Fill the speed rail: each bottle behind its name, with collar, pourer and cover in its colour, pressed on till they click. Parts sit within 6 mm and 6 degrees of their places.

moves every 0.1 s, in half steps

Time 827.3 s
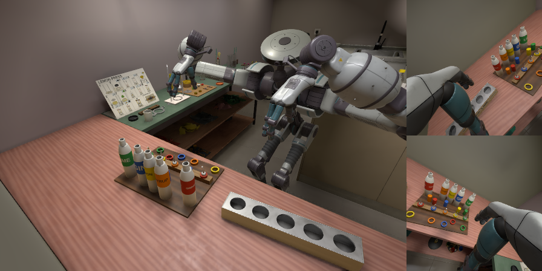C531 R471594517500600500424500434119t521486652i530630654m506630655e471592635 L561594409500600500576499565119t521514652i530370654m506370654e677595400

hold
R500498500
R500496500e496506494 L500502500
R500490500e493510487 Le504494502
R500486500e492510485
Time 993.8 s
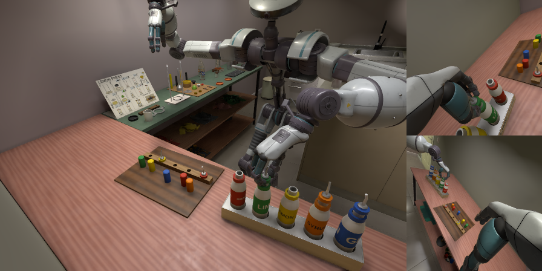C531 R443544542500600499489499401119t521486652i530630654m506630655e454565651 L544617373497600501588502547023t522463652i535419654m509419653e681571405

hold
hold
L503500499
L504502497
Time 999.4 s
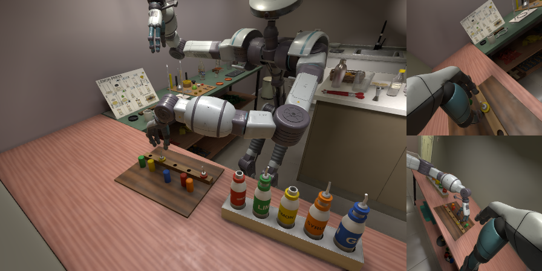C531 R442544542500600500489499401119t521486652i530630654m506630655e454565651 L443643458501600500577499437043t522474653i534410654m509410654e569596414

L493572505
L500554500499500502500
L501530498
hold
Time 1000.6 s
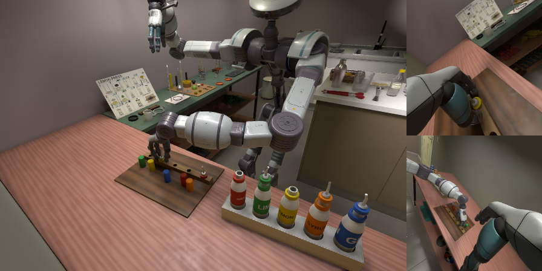C531 R443544542500600499489499401119t521486652i530630654m506630655e454565651 L442661459501600499577499436043t522474653i534410654m509410654e569605417

hold
hold
Lt500494500i500503500m500503500
Lt500489499i500505500m500505499
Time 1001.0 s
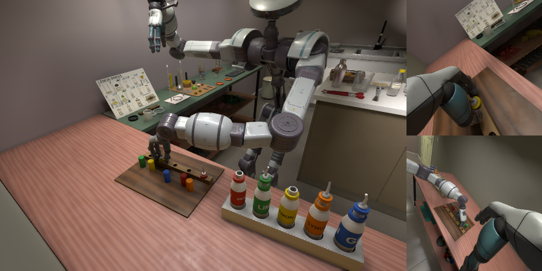C531 R443544542500600499489499401119t521486652i530630654m506630655e454565651 L442662459500600500577499436040t522472653i534411654m509412654e569606418

Lt501487498i499506499m500506498
L500498500t501490498i499506499m500506498
L500478500t500493499i500506499m500505499
L501454498t500496499
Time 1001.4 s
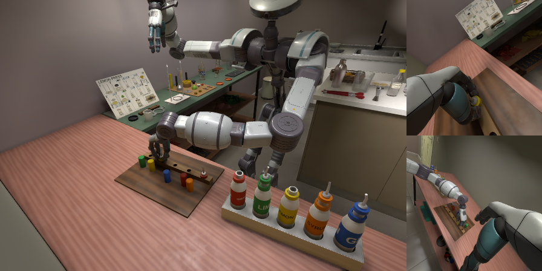C531 R443544542500600499489499401119t521486652i530630654m506630655e454565651 L442659459500600499577499436027t522464652i533416654m509417653e569605417

L515434492500498500500t500495499m500503500
L536432482500496500500t500494499i499504500m500504500
L558436469500488500500t500493499e558468455
L577444458500482500500e580470448
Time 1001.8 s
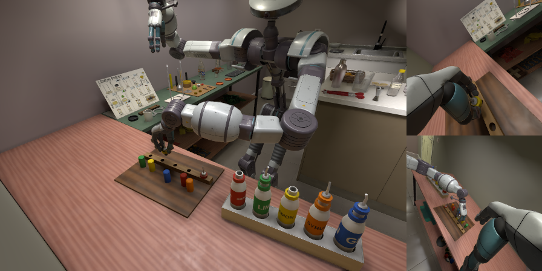C531 R442544542500600499489499401119t521486652i530630654m506630655e454565651 L451645455500600499581499441027t522464652i533417654m509418654e576599411

L588456450501478498500t501491499i500505499m500505499e595476449
L591462449503476499500t501491498i500506499e599480454
L591464449501476498500
L590466451501476498500t501490498i499506499m499506499
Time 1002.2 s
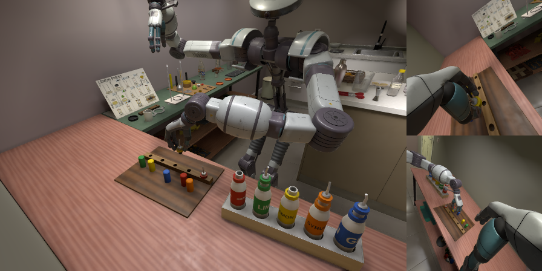C531 R443544542500600499489499401119t521486652i530630654m506630655e454565652 L470637445500600499590499456026t522464653i534418655m509418654e597594401

L590466451501476498500
L591466449501476498500
L591466448501476498500e603470478
L590466447501476498500e603466482
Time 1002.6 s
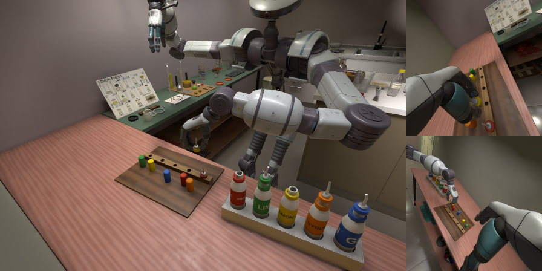C531 R443544542500600499489499401119t521486652i530630654m506630655e454565652 L487630435500600499596500471026t522465653i533418655m508419655e619590396

L588464446501476498500
L587464448500478500500
L589466448500478500500
L589466448501476498500
